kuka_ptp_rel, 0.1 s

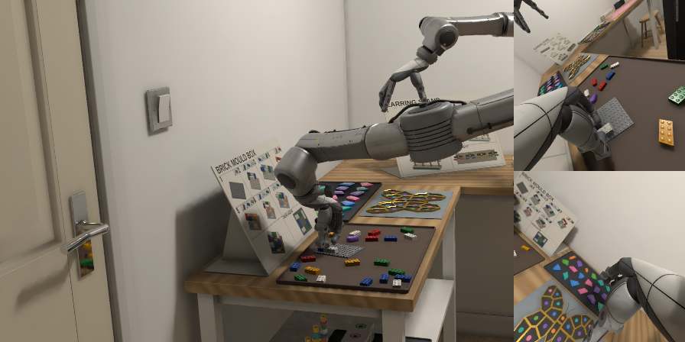R joints 35 103 -27 112 -93 58 -149, 526 -421 297, 0 0 -100, 100 0 0, 104, tips 9 -10 133, 25 112 135, 7 113 135, -11 113 131. L joints 71 29 -70 56 116 -72 -82, 698 76 26, 0 0 -100, 40 92 0, 7, tips 17 -34 123, 18 -68 124, 7 -47 78, -11 -44 69. Torso joints 722. Camera 469 1637 528, 24 -95 -19, -97 -23 -6

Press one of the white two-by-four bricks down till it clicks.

L: GRIP(7.4)
L: SET_middle({middle_x 0.3, middle_y 0.2, middle_z 1.2})
L: SET_ring({ring_x 0.0, ring_y 0.1, ring_z 1.6})
